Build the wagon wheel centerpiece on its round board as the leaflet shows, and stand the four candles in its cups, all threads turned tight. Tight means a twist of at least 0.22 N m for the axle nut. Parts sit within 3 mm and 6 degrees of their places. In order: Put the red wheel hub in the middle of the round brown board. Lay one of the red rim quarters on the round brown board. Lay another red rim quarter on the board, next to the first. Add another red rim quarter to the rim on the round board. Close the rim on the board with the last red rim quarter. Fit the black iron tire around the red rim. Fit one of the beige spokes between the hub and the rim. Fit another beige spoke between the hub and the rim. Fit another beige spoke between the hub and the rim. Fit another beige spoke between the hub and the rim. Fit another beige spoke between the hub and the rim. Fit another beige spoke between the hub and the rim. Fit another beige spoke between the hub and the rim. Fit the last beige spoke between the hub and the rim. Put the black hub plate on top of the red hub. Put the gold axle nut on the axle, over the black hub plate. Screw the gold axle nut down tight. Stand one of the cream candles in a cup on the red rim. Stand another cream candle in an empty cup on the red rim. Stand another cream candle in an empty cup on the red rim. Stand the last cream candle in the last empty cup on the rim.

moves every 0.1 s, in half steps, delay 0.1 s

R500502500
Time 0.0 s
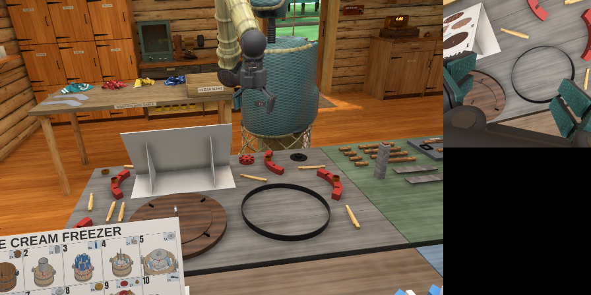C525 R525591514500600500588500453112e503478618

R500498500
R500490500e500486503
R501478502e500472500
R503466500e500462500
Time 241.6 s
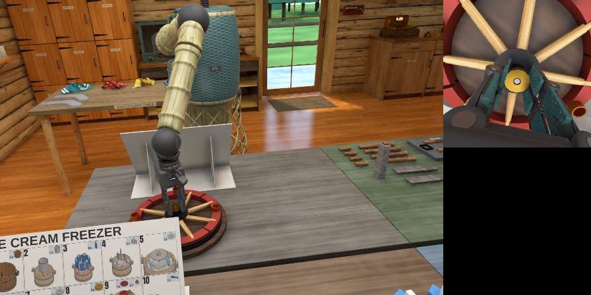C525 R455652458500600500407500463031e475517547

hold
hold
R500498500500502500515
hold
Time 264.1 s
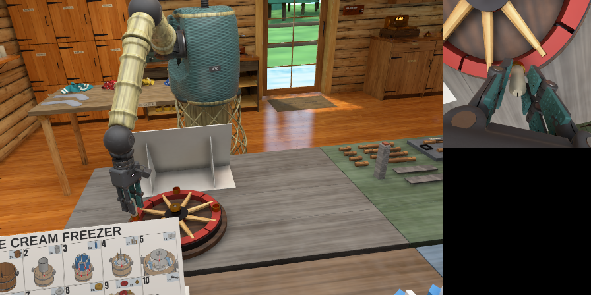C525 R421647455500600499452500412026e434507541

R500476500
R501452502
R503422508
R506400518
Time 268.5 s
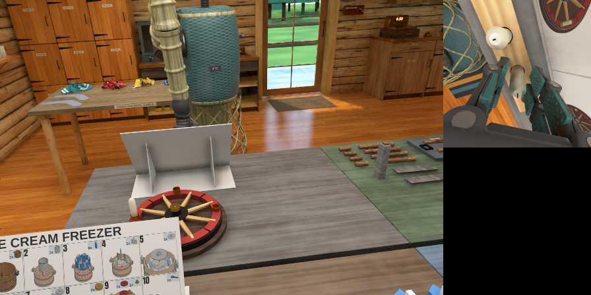C525 R453658569500600500452500412034e446482554

hold
R500500500
R500498500
hold
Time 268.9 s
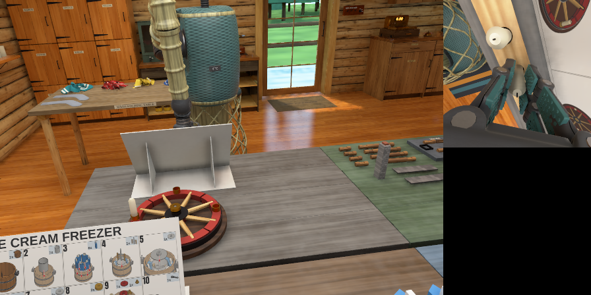C525 R453658569500600500452500412018e446482555

R501496502
R501478502
R502456499
R507430485
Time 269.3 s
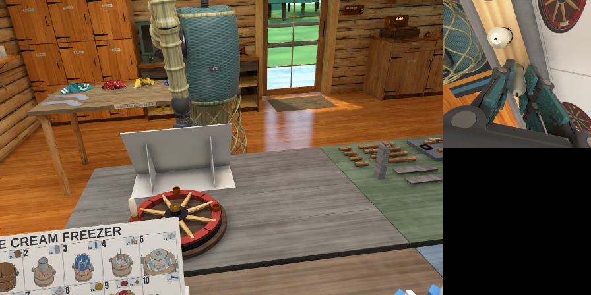C525 R453657569500600500452500412018e447479557

R512410469
R518400450
R522398435e544410606
R525396428e542420606
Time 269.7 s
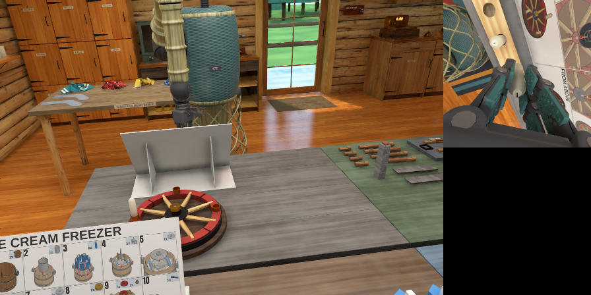C525 R455637563500600500452500412018e452460573

R525394428
R523396429
R525396428
R525396425
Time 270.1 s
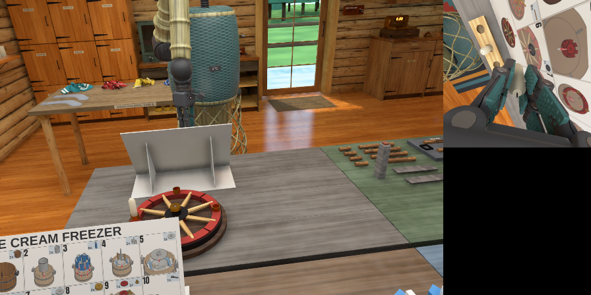C525 R460613547500600500452500412018e461446595

R525400425
R528410416e513486532
R531424406
R536458393
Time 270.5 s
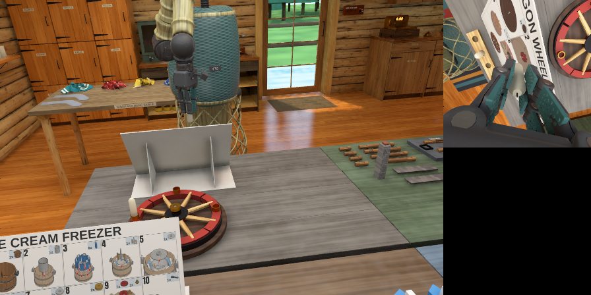C525 R466590531500600500452500412018e466440606

R539494383
R538536386
R535568395
R531588403
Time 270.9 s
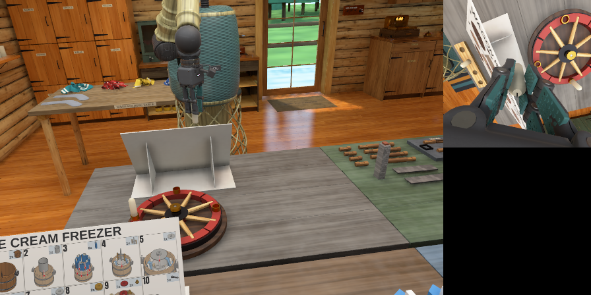C525 R472585510500600501452501412018e471449595

R529598410e509584407
R528602416
R528604416
R528604416
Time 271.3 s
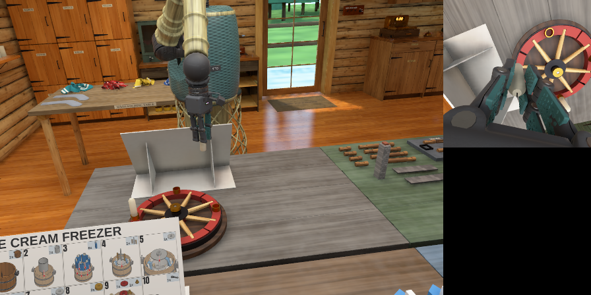C525 R480606487500600501452501412018e474468575

R527604418
R525600425
R522596432
R516580454
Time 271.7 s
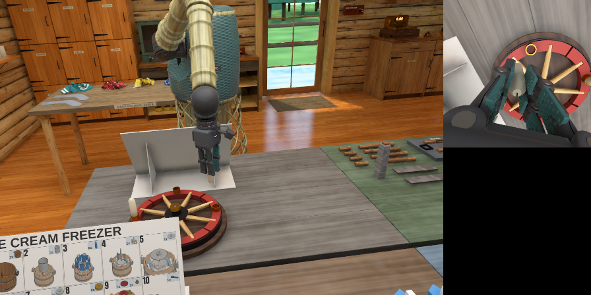C525 R486627469500600501452501412018e477492559

R511564475
R505538489
R500520497
hold
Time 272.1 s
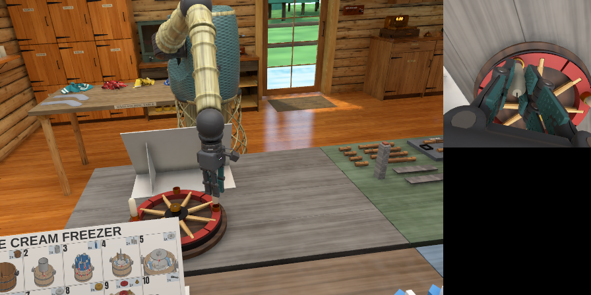C525 R488639462500600501452500412018e478505553

hold
hold
R501502502
R501504502
R501506502
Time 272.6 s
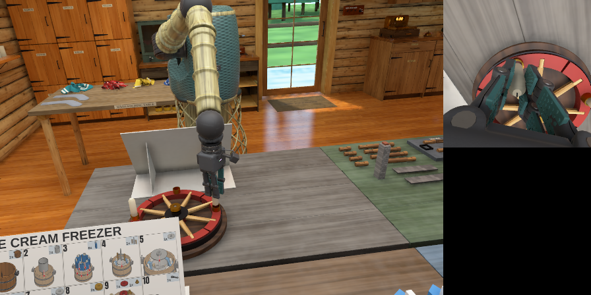C525 R488641462500600500452500412018e478506552

R501510502
R503512500
R501512502
R500512500
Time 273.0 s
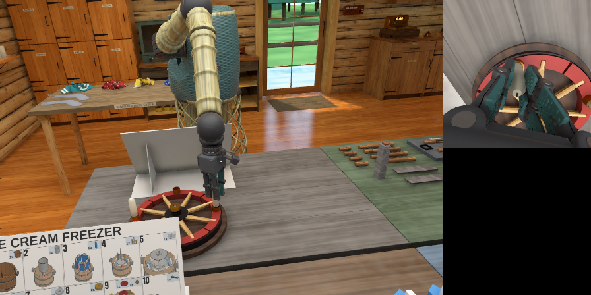C525 R489643462500600500452500412018e478507552

R500512500
R500512500
R501512502
R501512502
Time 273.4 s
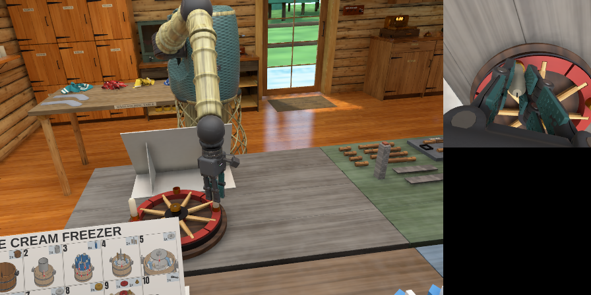C525 R489645462500600500452500412018e478508552

R500512500
R500510500
hold
hold
